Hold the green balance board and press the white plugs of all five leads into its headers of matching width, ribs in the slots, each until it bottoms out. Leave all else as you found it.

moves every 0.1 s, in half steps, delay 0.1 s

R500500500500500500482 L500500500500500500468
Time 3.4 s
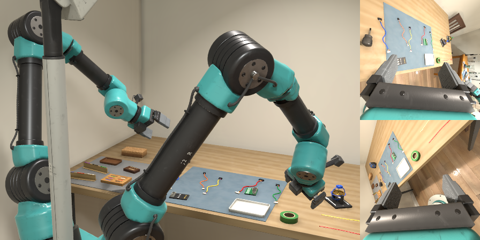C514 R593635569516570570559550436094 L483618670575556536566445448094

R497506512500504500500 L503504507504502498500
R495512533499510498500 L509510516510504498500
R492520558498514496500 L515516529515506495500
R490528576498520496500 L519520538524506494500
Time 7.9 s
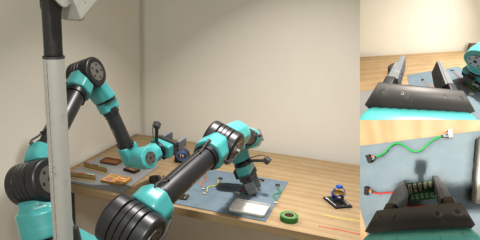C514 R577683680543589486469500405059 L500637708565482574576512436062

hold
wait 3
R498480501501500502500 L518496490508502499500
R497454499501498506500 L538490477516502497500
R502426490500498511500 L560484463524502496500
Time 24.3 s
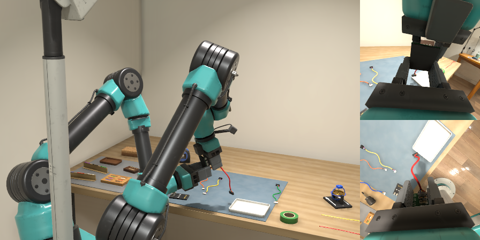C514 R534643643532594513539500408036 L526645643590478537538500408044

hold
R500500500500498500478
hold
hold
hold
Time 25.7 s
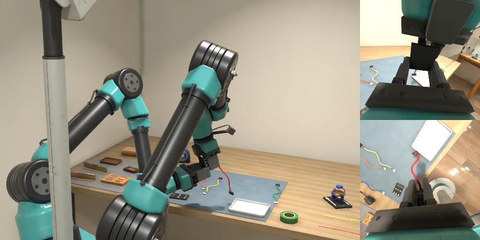C514 R532644642533594513539499408016 L525645642590478537538500407044

R487506495
hold
hold
hold
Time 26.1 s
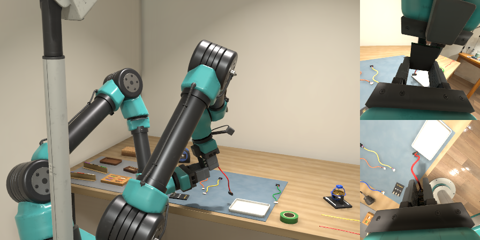C514 R532644642533593513539499408016 L525646642590478537538500407044

hold
hold
R497502499
R503500503
R506498504
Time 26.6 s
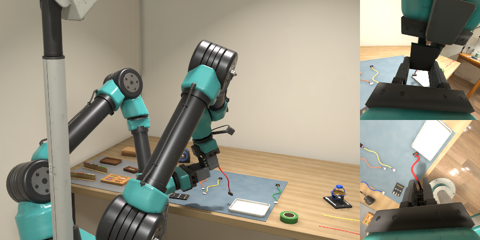C514 R532644642533594513539499408016 L525645642590478537538500407044

R506498504499500503520
R505498502
hold
hold
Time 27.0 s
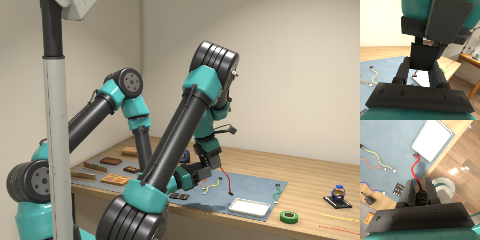C514 R533643643532594513539499408031 L526645643590478537538500408044

hold
hold
R511482506500500500495
R519466514500496500500
R501476532497486503500
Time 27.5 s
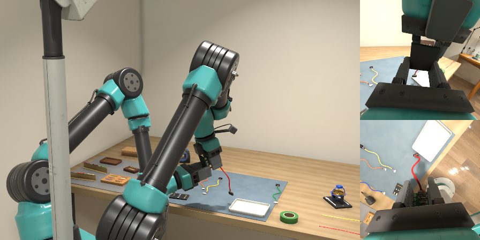C514 R534642644532594513539499408035 L526645643590478537538500408044

R477496553492476508500
R459516561491468508500
R452528560491466508500
R447534558491466508500
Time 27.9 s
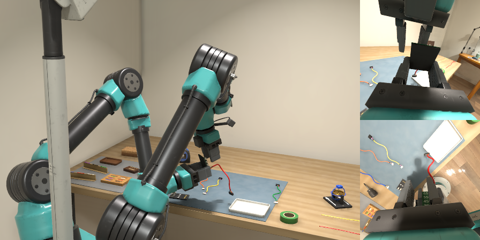C514 R531640654525596513554497416031 L526645643590478537538500408044

R443536560491466508500
R444538557492468508500
R446538556492468508500
R444538557491466508500
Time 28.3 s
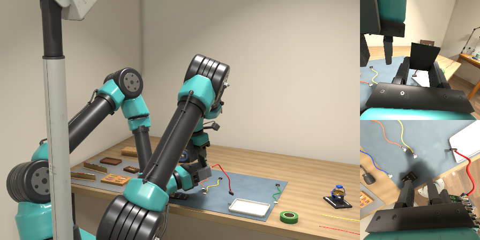C514 R518648666516598510573495432031 L526645643590478537538500408044

R444542557491466510500
R444546557491466510500
R445552554491468508500
R447564554491470508500
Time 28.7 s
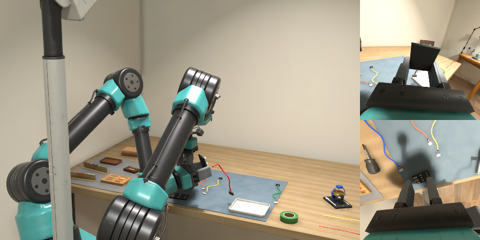C514 R506657679507600506589496454031 L526645642590478537538500408044

R455572548492472508500
R467576534495480504500
R477572523497486503500
R485556515499490503500
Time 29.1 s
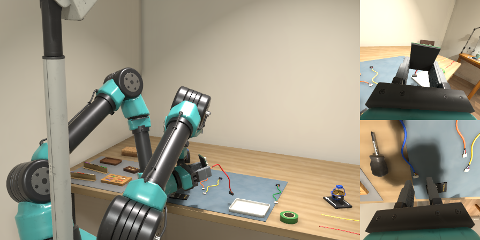C514 R496673689501600500596499473031 L526645643590478537538500408044

R491538510
R496520506500498500500
R498506501
hold
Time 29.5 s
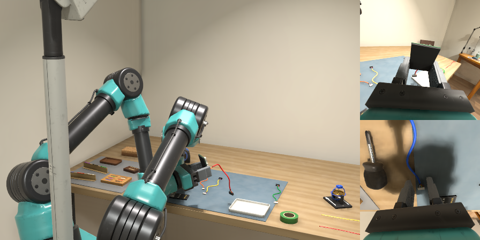C514 R494682691500600499598500478031 L526645643590478537538500408044

hold
R503508503
R504514505
R502514504
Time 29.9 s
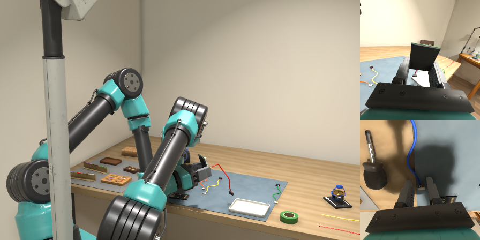C514 R494683692500600499598500478031 L526645643590478537538500408044

R501508502
hold
R500500500501500502469
R498500501
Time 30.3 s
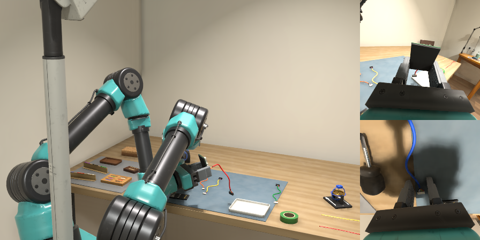C514 R494685692500600499598500478031 L526645643590478537538500408044

hold
hold
hold
hold
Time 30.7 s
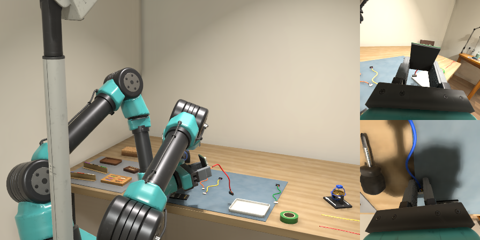C514 R494685692499600499598501478016 L526645643590478537538500408044

R503480497499502498500
R506454493501506497500
R511426491502508499500
R517410484502508499500
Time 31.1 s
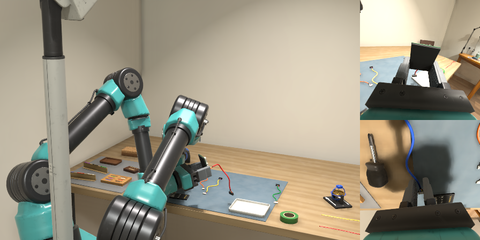C514 R495678691500600500597500475016 L526645643590478537538500408044

R526406475503512497500
R535414470505518496500
R549426461506524493500
R558442453508530492500
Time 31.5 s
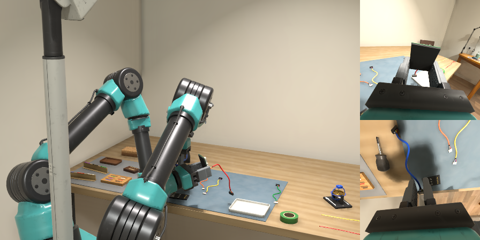C514 R502658685503600503593498464016 L526645643590478537538500408044

R562454447509532492500
R564462446509532492500
R564468446509532492500
R564472446508534492500
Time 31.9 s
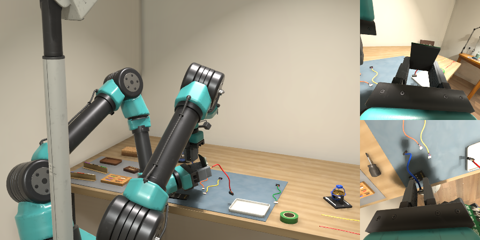C514 R515648674511599509582496443016 L526645643590478537538500408044

R566472445508534492500
R564474446509532490500
R562474447509532490500
R559476446509532492500
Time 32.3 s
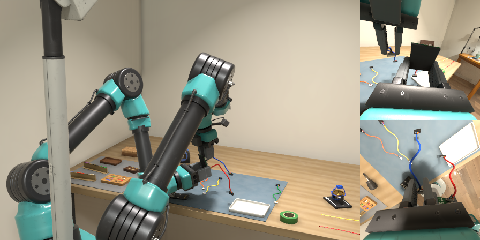C514 R530642662520597512564496423016 L526645643590478537538500408044

R558476442509532492500
R547480442508532492500
R517492449506524493500
R487506455503516497500
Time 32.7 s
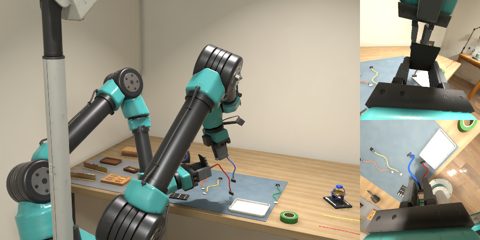C514 R541637650529595513544499410016 L526645643590478537538500408044

R472512471501508497500
R472512482
R482506493
hold
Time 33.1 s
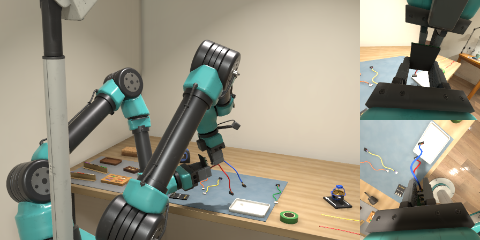C514 R536640644532594513539499408016 L526645643590478537538500408044

hold
hold
hold
hold
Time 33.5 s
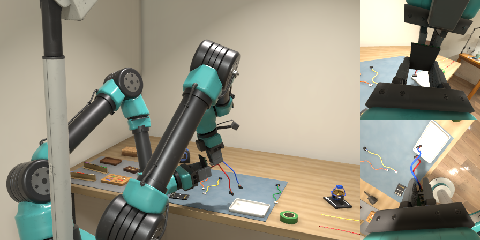C514 R535640644531594513539499408016 L526645643590478537538500408044

hold
hold
hold
hold
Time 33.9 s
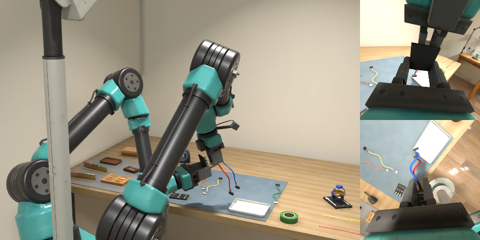C514 R535640644531594513539499408016 L526645643590478537538500408044

hold
hold
hold
hold
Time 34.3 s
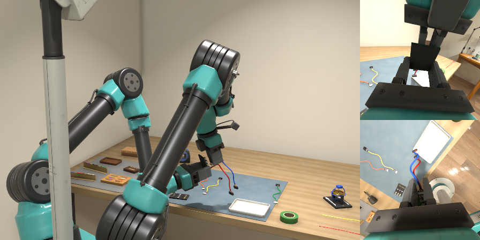C514 R535640644531594513539499408016 L526645643590478537538500408044

R499500498
R496502495
R491502495500502500500
R489504496
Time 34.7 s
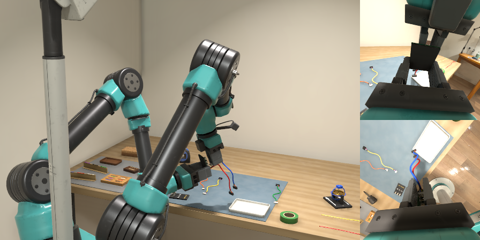C514 R535640643532594513539499408016 L526645643590478537538500408044

R491504495
R491504495
R489504496
R487506495
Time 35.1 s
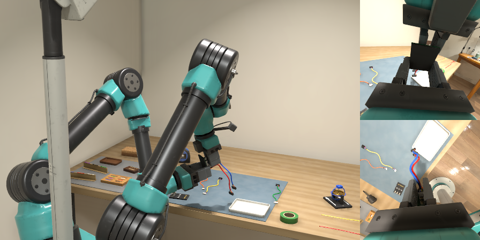C514 R533641642532594513538500408016 L526645642590478537538500407044

R486508493
R483508492
R482508493
R484508494
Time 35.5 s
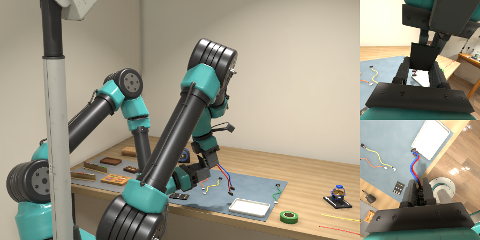C514 R531641642533594513538500408016 L525645642590477537537500407044

hold
hold
hold
R497502499
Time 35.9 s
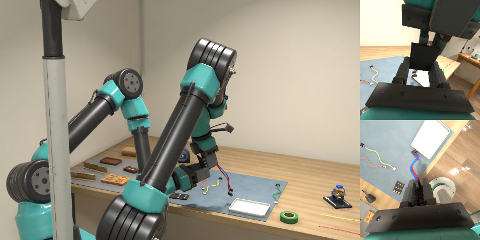C514 R531641641533594513538500408016 L525646642590477537538500407044

R503500501
R506498504
R506498504
hold
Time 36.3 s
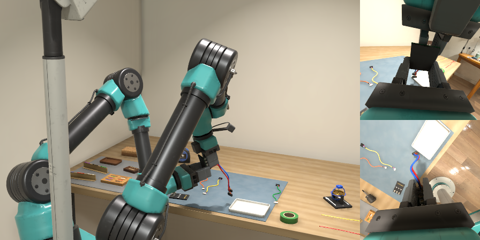C514 R532641642532594513538499408016 L526645642590478537538500407044

L500500500500500500510
R499500498 L500500500500500500508
hold
hold
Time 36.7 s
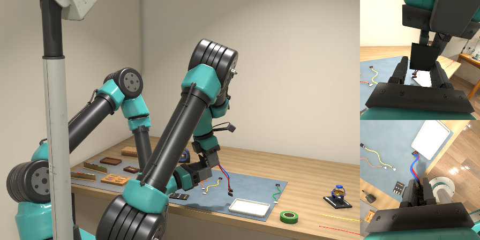C514 R532641642532594512538499408016 L526645643590478537538500408052

L500498500
L497492499502500499500
L492484497503500497500
L489474496503500492500
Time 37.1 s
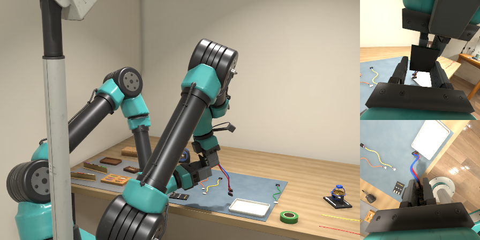C514 R532641642532594512538499408016 L526644642590477537538500408052

L489468496504500489500
L491474495503500492500
L494484496
L497494499501500497500
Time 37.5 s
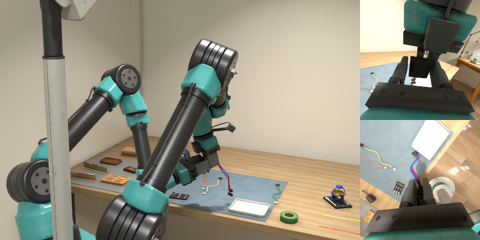C514 R532641642532594512538499408016 L524638641588471537538500408052

hold
hold
hold
L500500500500500500460
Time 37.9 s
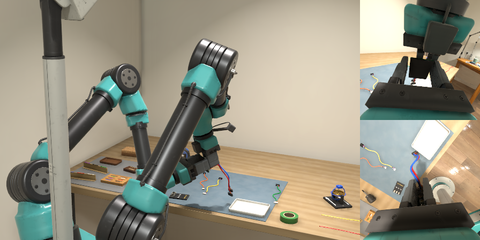C514 R532641642532594512538499408016 L524638641588470536538500408052

L500500500500500500460
L500500500500500500460
L500500500500500500490
L500500500500500500490
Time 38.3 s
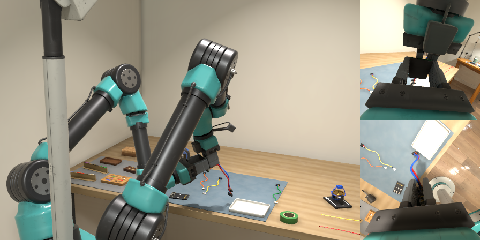C514 R532641642532594513538499408016 L524638641588470536538500407044

L498500501500500500490
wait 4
L500500500
hold
hold
R500500500500500500517
hold
hold
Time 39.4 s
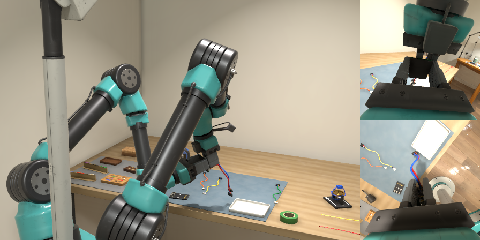C514 R532641642531594513538499408017 L524638641588470536538500407044

hold
hold
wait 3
R511482506500500500495
R527466512500498500500
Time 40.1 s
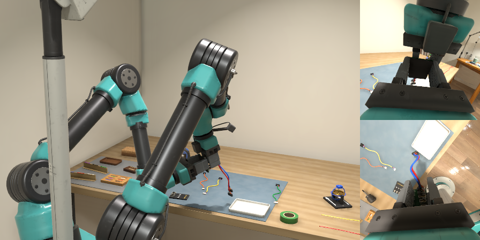C514 R532641642532594513538499408033 L524638641588470536538500408044

R552476519496488502500
R572498525492476506500
R578518525491470508500
R576530524492466508500
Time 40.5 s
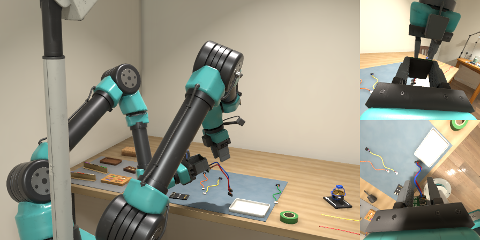C514 R542637646528595512547497412032 L524638641588470536538500408044

R573538523492466508500
R573540523491468508500
R573542523491466508500
R571542522491466508500
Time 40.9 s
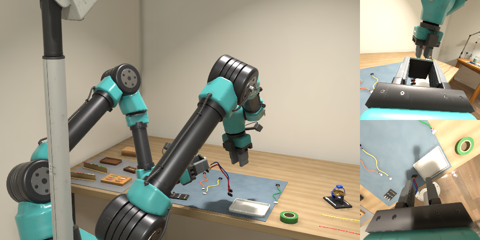C514 R559645651519598510568495426028 L524638641588470536538500408044

R572542521491466508500
R572544521492466508500
R572550521492466508500
R571554522491468508500
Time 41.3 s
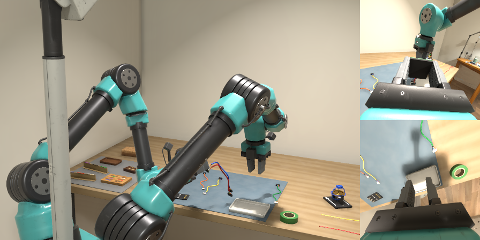C514 R575654655509599507585496447028 L524638641588470536538500408044

R568566521492470506500
R560576518493472505500
R542578512493480505500
R530574509495486504500
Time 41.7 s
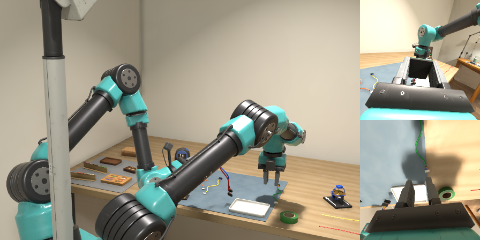C514 R589668660502600501595498468028 L524638641588470536538500408044

R519556505498490501500
R512540503500494500500
R506518504
R503506501
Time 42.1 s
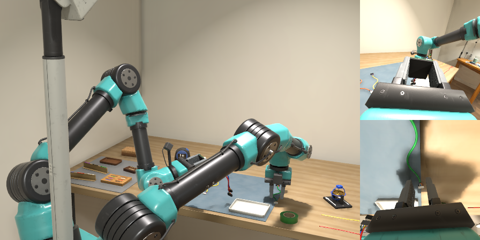C514 R594681661500600499597500476028 L524638641588470536538500408044

hold
hold
R497510499
R495520498
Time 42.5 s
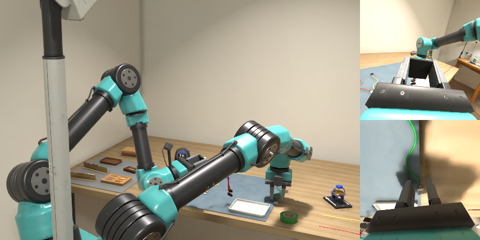C514 R595682661500600499597500476028 L524638641588470536538500408044

R497518499
R500510500
R500506500
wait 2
R500500500
R501496502
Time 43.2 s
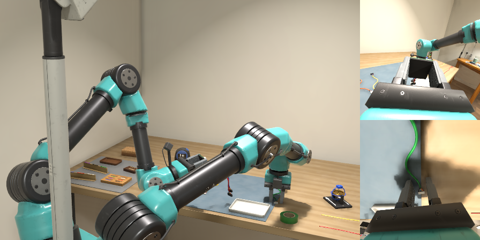C514 R594685661500600499597500476028 L524638641588470536538500408044

R501498502
R498502501
hold
R500500500
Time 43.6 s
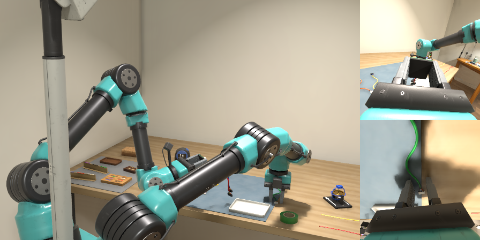C514 R594685661500600499597500476028 L524638641588470536538500408044

R500500500500500500472
hold
hold
hold
